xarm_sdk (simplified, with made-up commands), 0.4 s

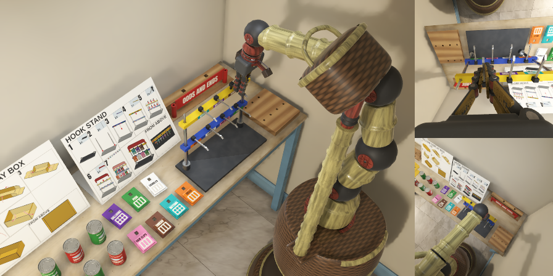R 491 89 320, 17 2 -99, -22 98 -2, 5. Base. Camera -422 840 1481, 52 -35 -78, -54 -84 1
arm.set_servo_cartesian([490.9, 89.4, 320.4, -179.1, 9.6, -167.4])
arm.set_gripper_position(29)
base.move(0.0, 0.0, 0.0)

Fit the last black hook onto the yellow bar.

arm.set_servo_cartesian([494.8, 88.3, 314.0, -179.8, 5.6, -167.6])
arm.set_gripper_position(0)
base.move(-0.3, 0.0, 0.0)
